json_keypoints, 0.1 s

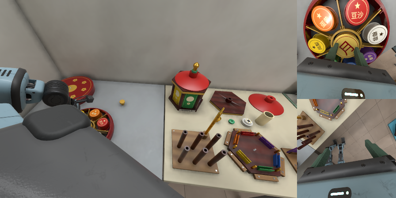R 388 -292 281, 1 1 -100, 0 -100 -1, 110. L 234 466 57, 0 1 -100, -57 -82 -1, 50. Base. Head 34 46. Camera 166 43 541, 58 39 -72, 56 -83 0
{"right": {"points": [387.0, -293.0, 401.1, 387.9, -227.1, 281.6, 388.0, -357.1, 280.5]}, "left": {"points": [233.6, 465.5, 177.3, 213.9, 437.5, 57.1, 253.4, 494.9, 57.5]}, "base": [0.0, 0.0, 0.000], "head": [0.597, 0.804]}

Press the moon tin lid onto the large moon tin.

{"right": {"points": [388.4, -290.8, 401.9, 389.2, -225.1, 282.3, 389.3, -355.0, 281.5]}, "left": {"points": [234.0, 466.4, 174.8, 214.1, 438.2, 54.7, 253.6, 495.7, 54.9]}, "base": [0.1, 0.0, 0.000], "head": [0.595, 0.803]}
